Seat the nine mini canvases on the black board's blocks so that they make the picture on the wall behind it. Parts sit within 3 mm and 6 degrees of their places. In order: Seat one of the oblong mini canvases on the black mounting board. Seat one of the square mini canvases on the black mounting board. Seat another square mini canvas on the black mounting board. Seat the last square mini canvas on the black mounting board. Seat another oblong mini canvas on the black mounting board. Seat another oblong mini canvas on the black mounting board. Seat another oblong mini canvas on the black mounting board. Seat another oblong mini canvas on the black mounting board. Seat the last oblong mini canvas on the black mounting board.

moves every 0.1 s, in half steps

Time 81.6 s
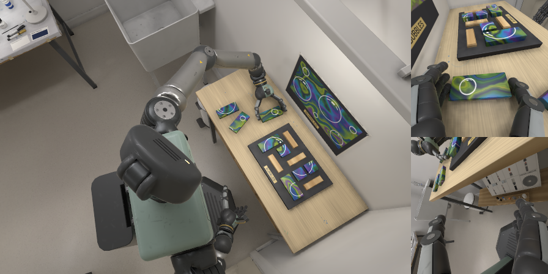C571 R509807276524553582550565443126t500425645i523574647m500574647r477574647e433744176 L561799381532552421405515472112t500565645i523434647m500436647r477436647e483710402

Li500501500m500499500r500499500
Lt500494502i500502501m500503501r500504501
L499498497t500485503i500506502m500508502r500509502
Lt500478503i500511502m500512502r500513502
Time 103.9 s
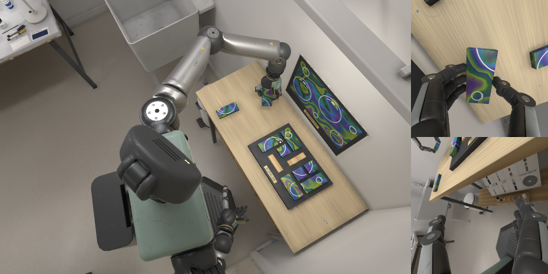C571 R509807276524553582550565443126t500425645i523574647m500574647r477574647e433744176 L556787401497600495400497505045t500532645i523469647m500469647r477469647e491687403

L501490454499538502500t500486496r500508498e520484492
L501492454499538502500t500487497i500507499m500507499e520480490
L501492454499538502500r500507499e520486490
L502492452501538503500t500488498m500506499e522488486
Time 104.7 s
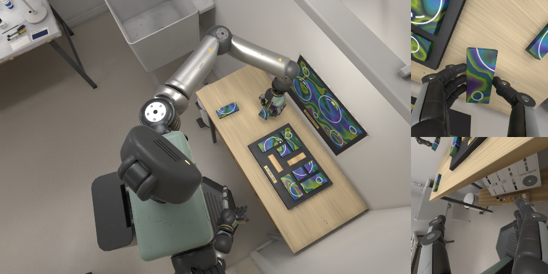C571 R509807276524553582550565443126t500425645i523574647m500574647r477574647e433744176 L557785380492600499422494562045t500532645i523469647m500469647r477469647e499682398

L501496454502538501500
L501496454502538501500t500490498m500505499
L501498454501536503500
L501498454501538503500
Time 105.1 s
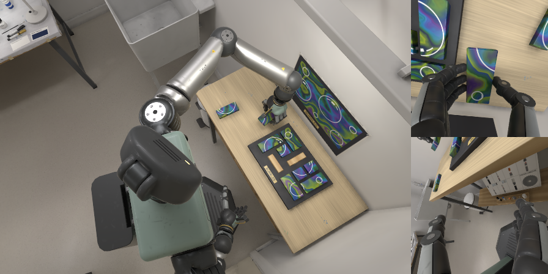C571 R509807276524553582550565443126t500425645i523574647m500574647r477574647e433744176 L557784371491600503442493581046t500532645i523469647m500469647r477469647e504682395

L501498454502538501500
L500498456502538501500
L500500456502538501500e526492479
L501500454500538500500e524492479
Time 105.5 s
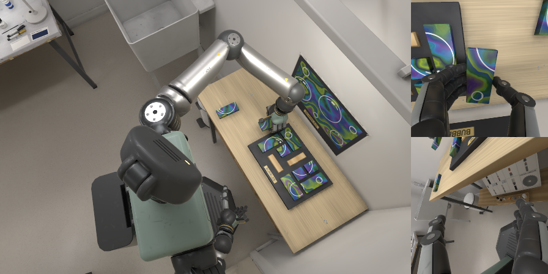C571 R509807276524553582550565443126t500425645i523574647m500574647r477574647e433744176 L558785361492599507468491594046t500532645i523469647m500469647r477469647e509681391

L501498454500536500500e524490481
L500500456502536501500
L500502456503538499500
L499502455502538501500
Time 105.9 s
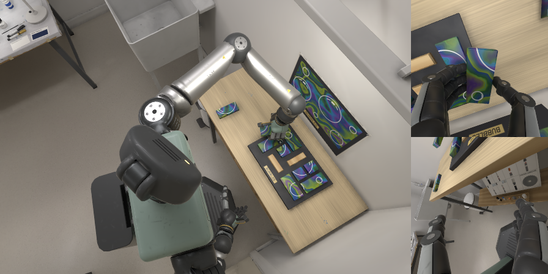C571 R509807276524553582550565443126t500425645i523574647m500574647r477574647e433744176 L558785353493599509493490599046t500532645i523469647m500469647r477469647e514679386

L500502456502538501500
L501502454503538499500
L499504453501538498500
L499502455501536498500
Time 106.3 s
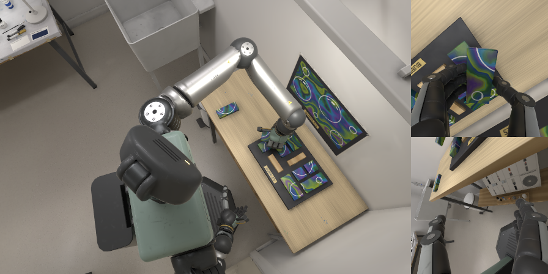C571 R509807276524553582550565443126t500425645i523574647m500574647r477574647e433744176 L559786342498599513525488596046t500532645i523469647m500469647r477469647e519679381

L499504455502538501500
L500504458503538499500
L500504456501538498500
L499504455501538498500e518494472
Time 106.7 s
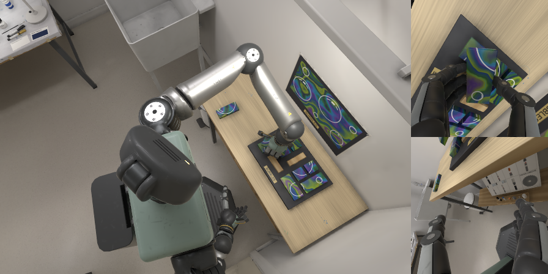C571 R509807276524553582550566443126t500425645i523574647m500574647r477574647e433744176 L559787333502599514551487585046t500532645i523469647m500469647r477469647e523679375

Re501504498 L498504457503538499500
L500504456503538499500
L502504456501538498500e514510479
L498510457500538500500e510522484
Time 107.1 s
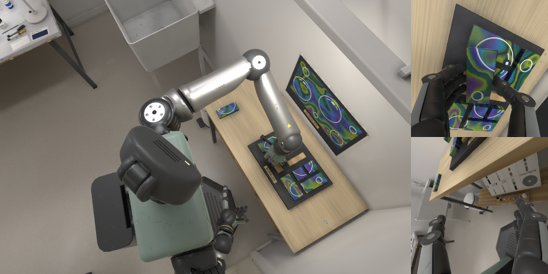C571 R509807276524553582550566443126t500425645i523574647m500574647r477574647e433744176 L559789323507599514573485566046t500532645i523469647m500469647r477469647e527679368

L499504461501534498500e511510481
L499502466501530498500
L500500477501520498500
L497502484500512500500
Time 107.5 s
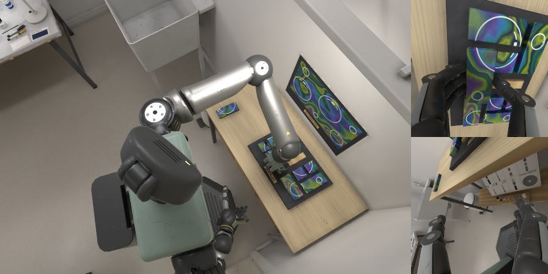C571 R509807276524553582550566443126t500425645i523574647m500574647r477574647e433744176 L559790316510599513585485550046t500532645i523469647m500469647r477469647e529680364

L499500491498506499500
L499500497498504499500
hold
hold
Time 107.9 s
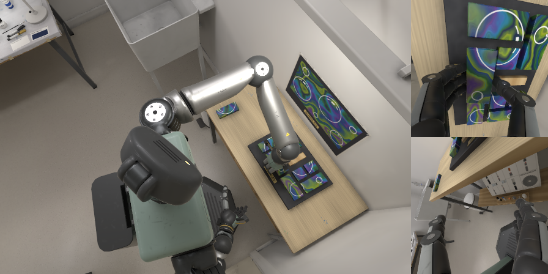C571 R509807276524553582550566443126t500425645i523574647m500574647r477574647e433744176 L559790315511599511588485546046t500532645i523469647m500469647r477469647e529681364

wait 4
L499498502
hold
hold
hold
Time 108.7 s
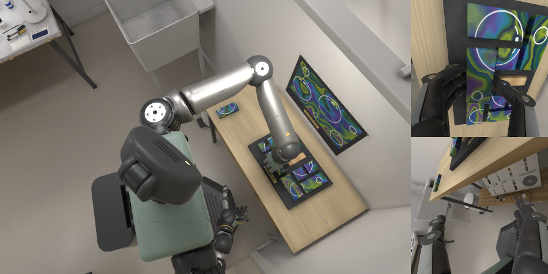C571 R509807276524553582550566443126t500425645i523574647m500574647r477574647e433744176 L560790315511599511588485546046t500532645i523469647m500469647r477469647e529681364

L497508501502500501500
L497516503502498501500t500492498i500504499m500504499r500504499
L497520503t500497500i500501500m500501500r500501500
L497520501t500501500i500499500m500499500r500499500
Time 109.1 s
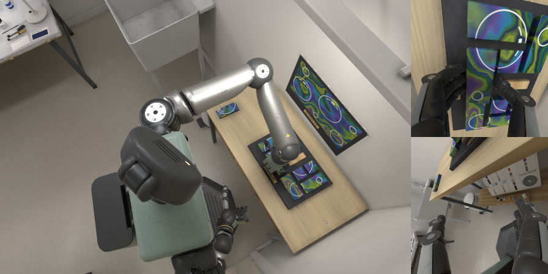C571 R509807276524553582550566443126t500425645i523574647m500574647r477574647e433744176 L560793316510599512587485546046t500533645i523469647m500469647r477469647e529683363

L497518501
L498512499t500501500i500499500m500499500r500499500
L498508499t500501500i500499500m500499500r500499500
L498506499t500503500i500497500m500497500r500497500
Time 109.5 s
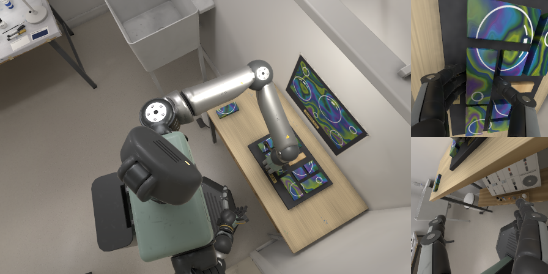C571 R509807276524553582550566443126t500425645i523574647m500574647r477574647e433744176 L560796316510599512587485546049t500534645i523467647m500467647r477467647e530685363

Lt500504500i500496500m500496500r500496500
Lm500497500
Lt500502500
Lr500496500
hold
Lr500496500
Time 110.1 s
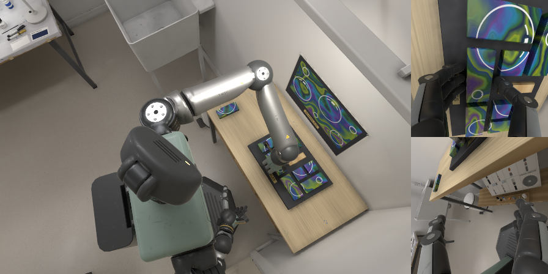C571 R509807276524553582550566443126t500425645i523574647m500574647r477574647e433744176 L560797316510599512587485546056t500538645i523464647m500464647r477465646e530685363

L497496501
L496480501
L494464504t500502500i500498500m500498500r500497501
L478460528499500502500t500505500i500495500m500495500r500496500
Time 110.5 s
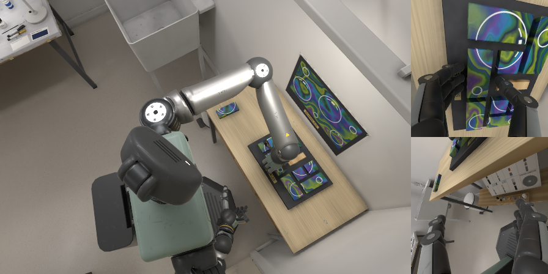C571 R509807276524553582550566443126t500425645i523574647m500574647r477574647e433744176 L559793316511599512587485546057t500538645i523463647m500464647r477462647e529683364

L460464556499502504500t500508500i500492500m500492500r500494500e467468558
L444472576499502504500t500511500i500490500m500490500r500491500e450470578
L438480587497502503500t500512500i500489500m500489500r500490500e440476581
L433488589496502505500t500512500i500488500m500488500r500489500
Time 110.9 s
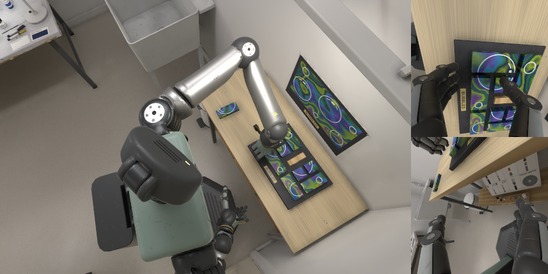C571 R509807276524553582550566443126t500425645i523574647m500574647r477574647e433744176 L547786333508599510588488545081t500550645i523451647m500452647r477451647e519677380

L436488588498502506500t500512500i500488500m500488500r500489500
L436496588498502506500t500513500i500489500m500488500r500488500
L436498588498502506500t500513499i500489499m500489499r500489499
L436500586499502504500t500511499i500489499m500489499r500489499e395516570
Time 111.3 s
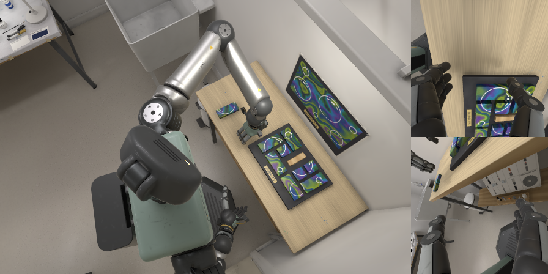C571 R509807276524553582550566443126t500425645i523574647m500574647r477574647e433744176 L533786353505600508589492544109t500564645i523437647m500437647r477437647e500675397

L435504585499502504500t500510500i500491500m500491500r500491500
L434508587498502506500t500507500i500494500m500494500r500494500
L436512586498502506500
L437516584500502506500e390524532
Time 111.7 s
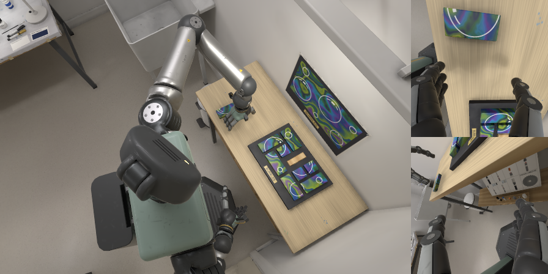C571 R509807276524553582550565443126t500425645i523574647m500574647r477574647e433744176 L519788372501600506590496542125t500572645i523429647m500429647r477429647e475679409

L438516582501502504500
L442516577499502504500
L451514563499502504500
L466510543
